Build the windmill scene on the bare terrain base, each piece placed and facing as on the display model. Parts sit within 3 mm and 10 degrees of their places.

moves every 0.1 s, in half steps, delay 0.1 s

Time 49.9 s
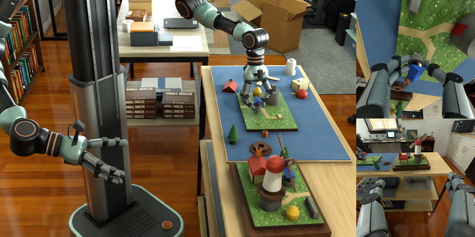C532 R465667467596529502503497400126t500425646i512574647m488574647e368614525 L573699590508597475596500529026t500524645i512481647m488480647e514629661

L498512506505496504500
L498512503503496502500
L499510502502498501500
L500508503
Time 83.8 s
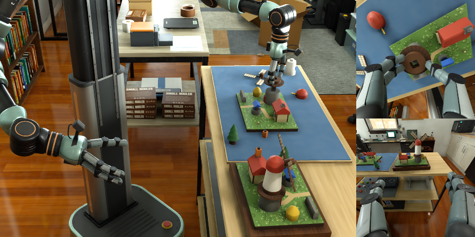C532 R465667467596529502503497400126t500425646i512574647m488574647e368614525 L591682610501600500453500412041t500529645i512470647m488470647e535619666

L499512502
L500508503
L500510503
L499512502
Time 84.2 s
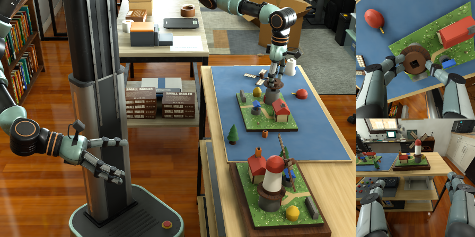C532 R465667467596529502503497400126t500425646i512574647m488574647e368614525 L591685610500600501453501411041t500529645i512470647m488470647e534620665

L499512502
L499512502
L499512502
L499512502
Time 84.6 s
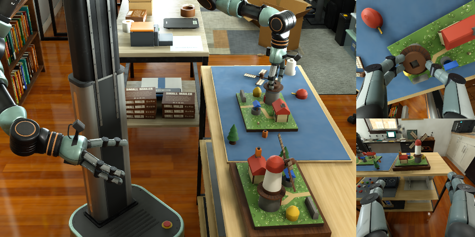C532 R465667468596529502503497400126t500425646i512574647m488574647e368614525 L591688610500600501454501411041t500529645i512470647m488470647e533621663

L499512502
L499512502
L499508502
hold
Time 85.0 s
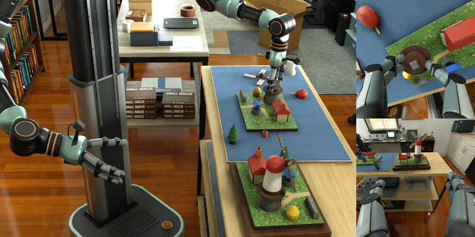C532 R465667468596529502503497400126t500425646i512574647m488574647e368614525 L591691610500600501453501411041t500529645i512470647m488470647e532621662

hold
Lt500493499i500506499m500506499
Lt500499500i500501500m500501500
Lt500501500i500498500m500498500
Lt500503500i500497500m500497500
Lt500504500i500496500m500496500
Lt500508500i500493500m500493500
Lt500508500i500493500m500493500
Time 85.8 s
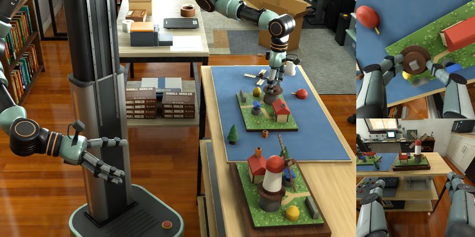C532 R465667467596529502503497400126t500425646i512574647m488574647e368614525 L591691610500600501453501411049t500533646i512467647m488467647e532622662

Lt500505500i500493500m500493500
hold
Li500497500
L499498502i500502500m500502500
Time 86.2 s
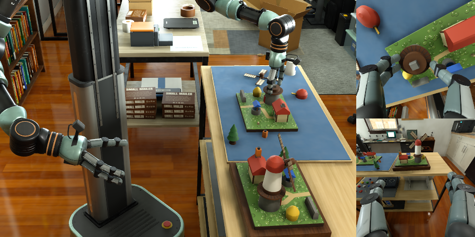C532 R465667468596529502503497400126t500425646i512574647m488574647e368614525 L591691610500600501454501411062t500539646i512460647m488460647e532622662

Lm500503500
L499494502i500503500
L499490502
L498480499500504500500
L497470495500508500500
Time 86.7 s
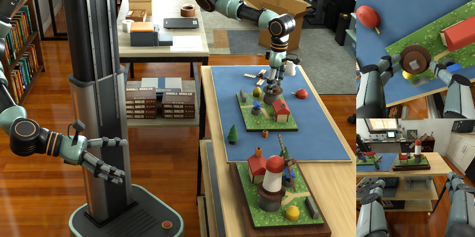C532 R465667468596529502503497400126t500425646i512574647m488574647e368614525 L591690610500600501453501412060t500539646i512462647m488462647e533621663

L494464485499518502500
L491466470499528502500
L488472457500536500500
L485480450500540500500
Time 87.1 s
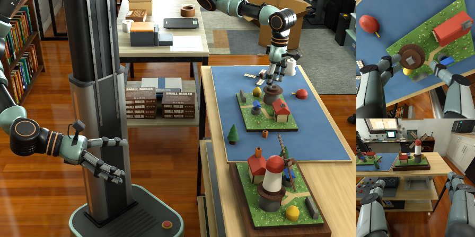C532 R465667468596529502503497400126t500425646i512574647m488574647e368614525 L589683604500600501438500422060t500539646i512462647m488462647e533622660

L482486448500540500500
L482490448500540500500
L484492449498540499500
L485494448498540499500
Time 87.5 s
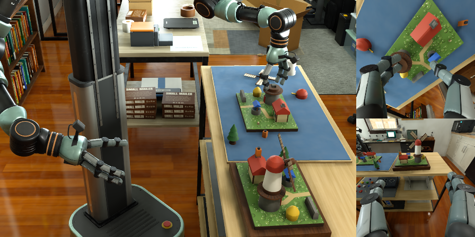C532 R465667467596529502503497400126t500425646i512574647m488574647e368614525 L586681593500600500418500443060t500539646i512462647m488462647e530626649

L484496449500540500500
L484498449500538500500
L482500448500540500500
L483500446500540500500
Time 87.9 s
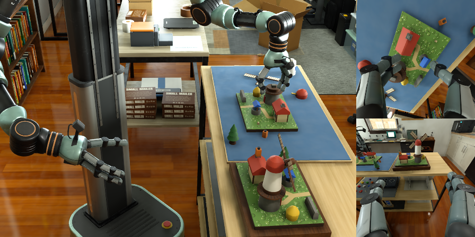C532 R465667467596529502503497400126t500425646i512574647m488574647e368614525 L583680583500600500406500465060t500539646i512462647m488462647e527629638

L485502448500540500500
L484506449500538500500
L484508449500540500500
L484512452500540500500
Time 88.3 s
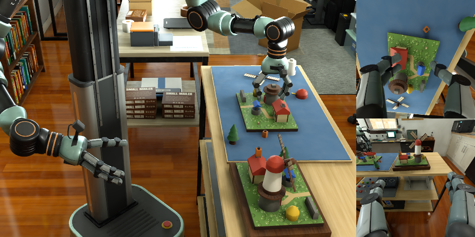C532 R465667467596529502503497400126t500425646i512574647m488574647e368614525 L580682572500600501400500493060t500539646i512462647m488462647e523629626

L486518453498540499500
L486524456498540499500
L488530460500538500500
L489538466500538500500
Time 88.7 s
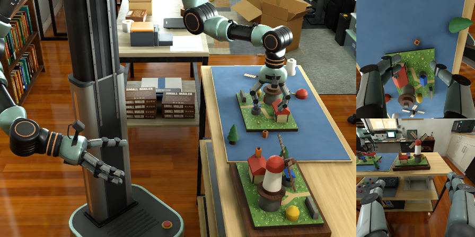C532 R465667467596529502503497400126t500425646i512574647m488574647e368614525 L577686562500600500402500522060t500539646i512462647m488462647e521629617

L493542474499540502500
L494546485497540500500
L496540492498536499500
L498528499498526499500
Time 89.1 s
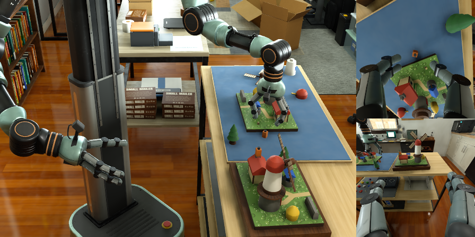C532 R465667467596529502503497400126t500425646i512574647m488574647e368614525 L575696556500600500414500551060t500539646i512462647m488462647e520627613

L500514500498516499500
L500506503500508500500
hold
hold
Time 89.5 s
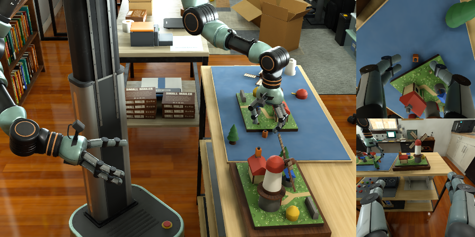C532 R465667467596529502503497400126t500425646i512574647m488574647e368614525 L576698556500600500418500558060t500539646i512462647m488462647e521627613

hold
hold
hold
L499498504
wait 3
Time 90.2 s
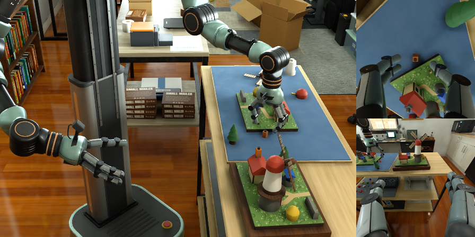C532 R465667467596529502503497400126t500425646i512574647m488574647e368614525 L575698556500600500418500557060t500539646i512462647m488462647e521627613

L500502503t500492500i500508500m500509500
L500506503t500488500i500512500m500512500
L500510503t500488500i500512500m500512500
L500514503t500498500i500501500m500502500
L500516503t500494499i500505499m500505499
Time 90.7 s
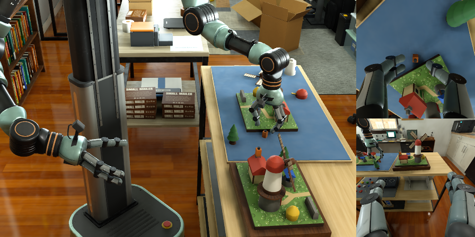C532 R465667467596529502503497400126t500425646i512574647m488574647e368614525 L576701556500600500418500557037t500528646i512473647m488473647e521627613

L500516503t500498500i500502500m500502500
L500514503t500494499i500505499m500505499
L500516503t500497500i500502500m500503500
L500516503t500497500i500502500
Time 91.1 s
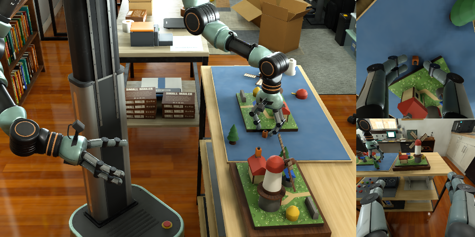C532 R465667467596529502503497400126t500425646i512574647m488574647e368614525 L576704557500600500418500557030t500524645i512476646m488477646e522627612

L499514502t500493498i500506499m500506499
L499508502t500499500i500501500m500501500
L499504502t500502501i500500501
L500502503i500499501
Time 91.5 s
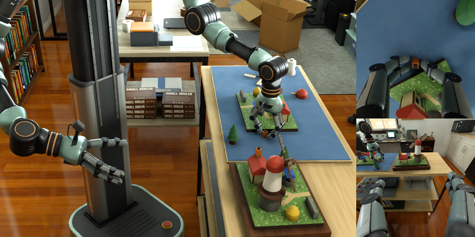C532 R465667467596529502503497400126t500425646i512574647m488574647e368614525 L576707556500600500418500557023t500520645i512479646m488480646e522626611

hold
Lt500501500
hold
Lt500495500i500505500m500503501
Lm500504500
Lt500495500i500505500m500505500
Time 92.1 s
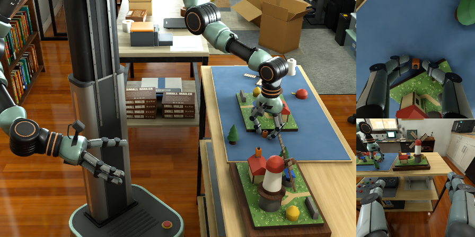C532 R465667467596529502503497400126t500425646i512574647m488574647e368614525 L576707557500600500418500557021t500519646i512482647m488481647e522626611

Lt500495500i500505500m500505500
Lt500495500i500505500m500505500
Lt500495500i500506500m500505500
Lt500495500i500506500m500505500
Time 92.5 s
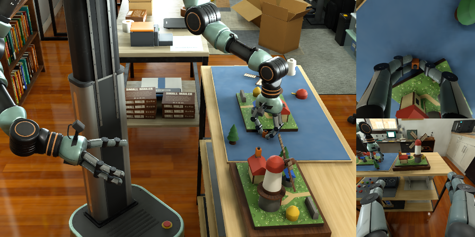C532 R465667467596529502503497400126t500425646i512574647m488574647e368614525 L576707557500600500418500557010t500514646i512487647m488486647e522626611

Lt500499499i500501499m500501499
Lt500494497i500504498m500504498
Lt500489495i500507497m500507497
Lt500486494i500510496m500510496
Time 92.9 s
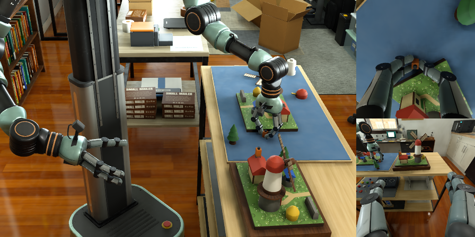C532 R465667467596529502503497400126t500425646i512574647m488574647e368614525 L576707557500600500418500557007t500512645i512489647m488487646e522626611

L499490502
L499480504m500512495
L499462504500496500500i500502499m500513495
L502446507500488500500i500501500m500514495
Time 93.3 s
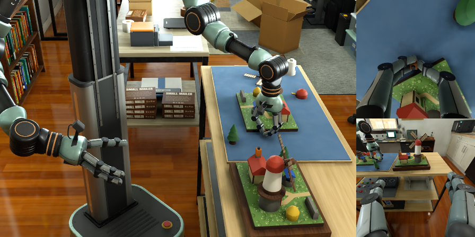C532 R465667467596529502503497400126t500425646i512574647m488574647e368614525 L576705557500600500418500557003t500510644i512494644m488486647e521627613

L510432513500478500500
L517430524500468500500
L528436535500464500500
L537442544500464500500
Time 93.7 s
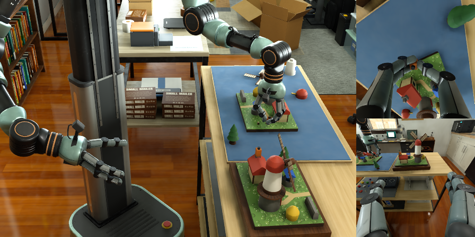C532 R465667467596529502503497400126t500425646i512574647m488574647e368614525 L579689561501600500408501539003t500510644i512494645m488486647e523628617

L542454550500464500500
L547462554499462502500
L547476557500464503500
L547484557500464500500
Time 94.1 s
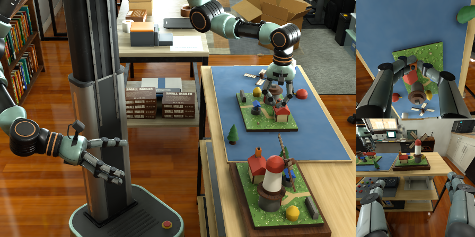C532 R465667467596529502503497400126t500425646i512574647m488574647e368614525 L588682571500600500401500514003t500510644i512494645m488486647e530627626

L532500540500470500500
L516512522500478500500
L504510508i500501500m500515494
L500502503
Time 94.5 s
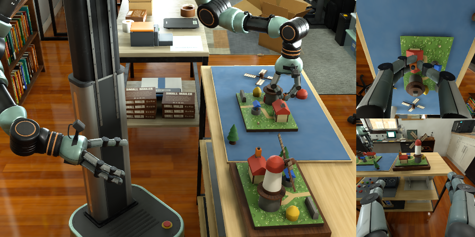C532 R465667468596529502503497400126t500425646i512574647m488574647e368614525 L593683577500600500400500498003t500510644i512493645m488486647e534626630

hold
hold
L496504502502510491500
L494508501504518482500
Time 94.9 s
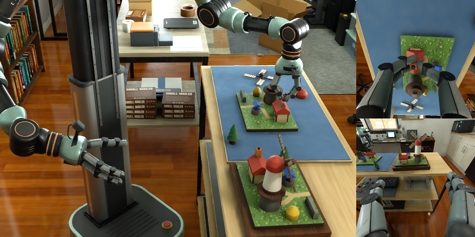C532 R465667467596529502503497400126t500425646i512574647m488574647e368614525 L593683576502600500400502500003t500510644i512493645m488486647e533626630

L492508501503520480500
L494504501502518484500
L496504502
L499506502
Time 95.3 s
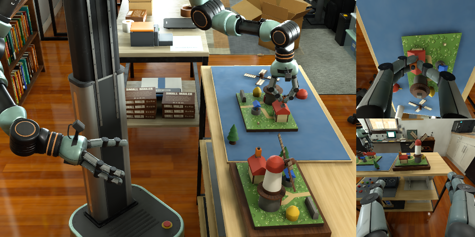C532 R465667467596529502503497400126t500425646i512574647m488574647e368614525 L592685576513599501401512512003t500510644i512493645m488486647e527629630

L500508503
L502508501t500490496i500500501m500516493
L499506502
L499506502
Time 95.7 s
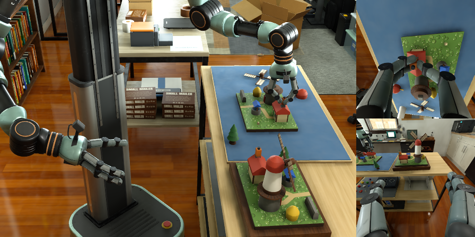C532 R465667467596529502503497400126t500425646i512574647m488574647e368614525 L592687576513599501402513512003t500510645i512493646m488486647e527629630

L498506503
L500506503
L500504503
hold
